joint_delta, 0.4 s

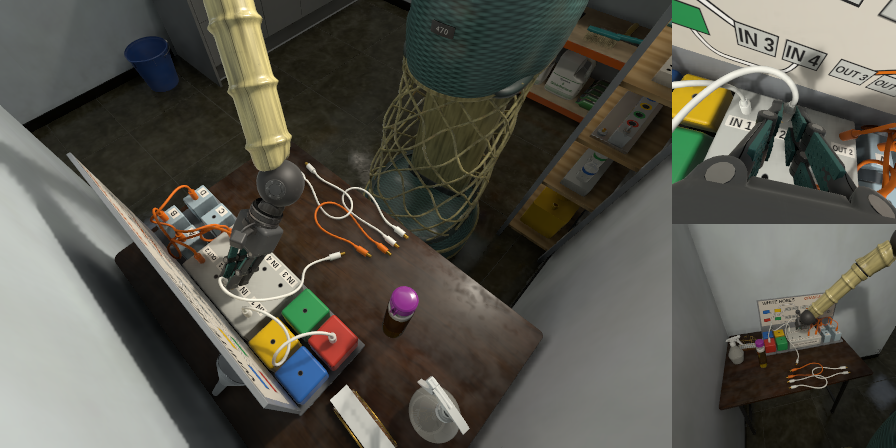R joints 118 5 31 97 54 40 -59, 901 -17 142, 70 -6 -71, -8 -100 1, 15. Torso joints 660. Base. Camera 951 336 801, -36 -35 -86, -65 76 -4

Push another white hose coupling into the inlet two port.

R484495496484504490496485 B500500500
